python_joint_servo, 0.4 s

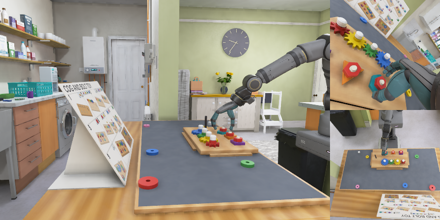R joints -35 30 -40 100 13 21 14, 577 -7 58, 0 0 -100, 94 -33 0, 51, tips 13 7 104, 17 71 105, 4 72 105. Torso joints 533. Base. Camera 913 880 265, -10 -98 -14, -100 10 1
arm.servo_j([-0.610, 0.529, -0.702, 1.753, 0.226, 0.368, 0.236])
arm.gripper.move(0.051)
arm.move_thumb(0.013, 0.007, 0.104)
arm.move_index(0.017, 0.071, 0.105)
arm.move_middle(0.004, 0.072, 0.105)
torso.move(0.533)
base.move(0.000, 0.000, 0.000)

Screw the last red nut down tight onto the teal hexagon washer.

arm.servo_j([-0.327, 0.446, -0.417, 1.765, 0.310, 0.336, -0.131])
arm.gripper.move(0.036)
arm.move_thumb(0.013, 0.015, 0.104)
arm.move_index(0.017, 0.065, 0.105)
arm.move_middle(0.004, 0.069, 0.105)
